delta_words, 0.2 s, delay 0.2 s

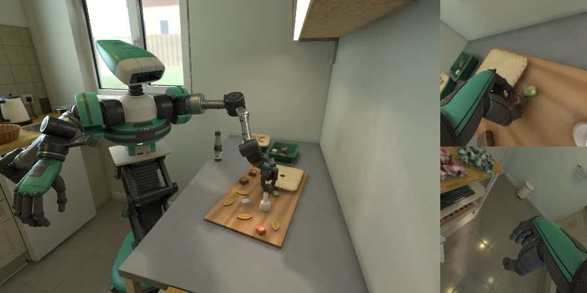R -424 364 462, 0 100 0, -10 0 -99, 40, tips 15 19 124, 21 74 125, 4 74 126, -12 75 122, -27 77 109. L 202 499 813, -1 100 1, -84 0 -55, 11, tips 15 -28 124, 16 -65 125, 7 -44 70, -10 -40 62, -21 -39 56. Base. Camera 540, 0 36 93, 100 0 0

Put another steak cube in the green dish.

R right 0 open 1t500499500i500500501m500500500r500500500l500500500 L right 1 up 12 close 11t500494499i501506499m500500496r500499497l500500498 B500500500
